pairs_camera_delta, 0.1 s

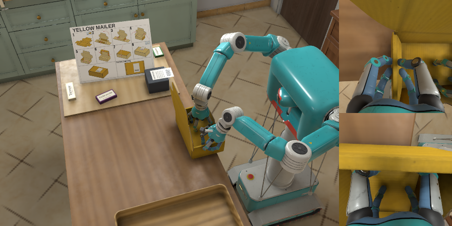R 146 55 1735, 0 68 74, 90 32 -30, 67, tips 0 -39 123, 38 0 123, 0 41 123, -40 0 123. L 163 146 1579, -44 63 64, -80 -60 4, 17, tips 0 13 121, 16 0 122, 0 -17 122, -19 0 120. Base. Camera 1329, -2 -68 -73

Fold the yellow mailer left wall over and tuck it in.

R: position x=+0 y=+7 z=+8 rotation rx=+0.3 ry=-0.2 rz=-0.2 grip=+11 thumb thumb_x=+0 thumb_y=-1 thumb_z=+0 index index_x=+2 index_y=+0 index_z=+0 middle middle_x=+0 middle_y=+10 middle_z=+2 ring ring_x=+0 ring_y=+0 ring_z=+0 | L: position x=+2 y=+24 z=+25 rotation rx=-3.7 ry=+1.7 rz=-2.2 grip=-15 thumb thumb_x=+0 thumb_y=-9 thumb_z=-4 index index_x=-18 index_y=+1 index_z=-9 middle middle_x=+0 middle_y=+16 middle_z=-8 ring ring_x=+16 ring_y=+0 ring_z=-6 | base forward=+0 left=+0 turn_left=+0.0
